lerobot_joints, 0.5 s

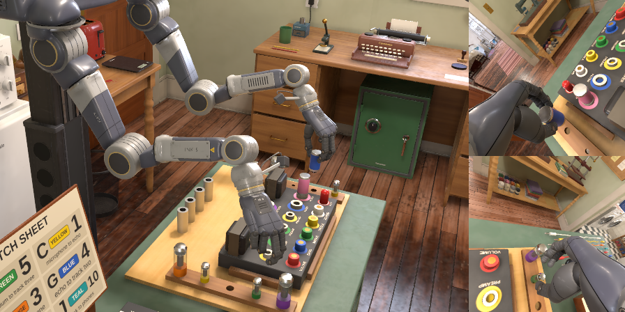R joints -1 38 3 64 -24 -73 37, 616 -270 971, 0 0 -100, 79 -61 0, 34, tips 15 22 124, 24 71 125, 6 71 125, -10 41 66, -21 39 60. L joints 6 38 1 68 18 -76 -30, 605 202 995, 0 0 -100, -92 40 0, 24, tips 15 -28 125, 23 -67 125, 6 -67 125, -10 -40 61, -21 -40 55. Torso joints 710. Base. Camera 894 -1287 1754, -30 83 -46, 93 37 6
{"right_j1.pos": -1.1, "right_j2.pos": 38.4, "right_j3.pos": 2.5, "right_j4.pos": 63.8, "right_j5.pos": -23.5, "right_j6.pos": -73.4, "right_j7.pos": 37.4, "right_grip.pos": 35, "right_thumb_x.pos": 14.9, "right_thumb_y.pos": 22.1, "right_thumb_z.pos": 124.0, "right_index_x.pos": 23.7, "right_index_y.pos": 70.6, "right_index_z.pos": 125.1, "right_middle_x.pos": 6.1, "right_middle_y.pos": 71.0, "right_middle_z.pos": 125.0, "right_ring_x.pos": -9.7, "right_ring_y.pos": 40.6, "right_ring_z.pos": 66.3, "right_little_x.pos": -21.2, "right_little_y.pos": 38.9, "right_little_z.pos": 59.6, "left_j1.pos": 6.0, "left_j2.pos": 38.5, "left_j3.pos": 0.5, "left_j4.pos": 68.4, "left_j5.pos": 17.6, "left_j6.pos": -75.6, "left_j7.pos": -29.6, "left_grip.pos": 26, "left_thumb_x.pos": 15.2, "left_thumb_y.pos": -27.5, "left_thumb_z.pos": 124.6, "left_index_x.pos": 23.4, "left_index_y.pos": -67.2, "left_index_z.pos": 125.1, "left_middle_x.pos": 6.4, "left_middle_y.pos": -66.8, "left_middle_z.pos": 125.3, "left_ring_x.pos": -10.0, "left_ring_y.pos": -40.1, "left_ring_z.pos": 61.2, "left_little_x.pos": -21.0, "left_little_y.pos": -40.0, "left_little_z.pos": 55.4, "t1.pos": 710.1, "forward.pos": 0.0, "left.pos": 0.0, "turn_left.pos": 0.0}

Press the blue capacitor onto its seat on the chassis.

{"right_j1.pos": 0.3, "right_j2.pos": 37.4, "right_j3.pos": 3.7, "right_j4.pos": 59.8, "right_j5.pos": -27.0, "right_j6.pos": -70.8, "right_j7.pos": 43.9, "right_grip.pos": 35, "right_thumb_x.pos": 14.9, "right_thumb_y.pos": 22.2, "right_thumb_z.pos": 124.0, "right_index_x.pos": 23.7, "right_index_y.pos": 70.6, "right_index_z.pos": 125.0, "right_middle_x.pos": 6.0, "right_middle_y.pos": 71.1, "right_middle_z.pos": 125.0, "right_ring_x.pos": -9.7, "right_ring_y.pos": 40.5, "right_ring_z.pos": 66.0, "right_little_x.pos": -21.1, "right_little_y.pos": 38.9, "right_little_z.pos": 59.5, "left_j1.pos": -7.0, "left_j2.pos": 40.0, "left_j3.pos": -3.6, "left_j4.pos": 75.1, "left_j5.pos": 4.3, "left_j6.pos": -79.2, "left_j7.pos": -2.4, "left_grip.pos": 10, "left_thumb_x.pos": 16.2, "left_thumb_y.pos": -42.1, "left_thumb_z.pos": 120.5, "left_index_x.pos": 23.0, "left_index_y.pos": -61.9, "left_index_z.pos": 123.5, "left_middle_x.pos": 5.5, "left_middle_y.pos": -59.4, "left_middle_z.pos": 123.0, "left_ring_x.pos": -9.9, "left_ring_y.pos": -41.0, "left_ring_z.pos": 57.3, "left_little_x.pos": -21.2, "left_little_y.pos": -40.3, "left_little_z.pos": 52.2, "t1.pos": 710.0, "forward.pos": 0.3, "left.pos": -0.1, "turn_left.pos": 0.0}
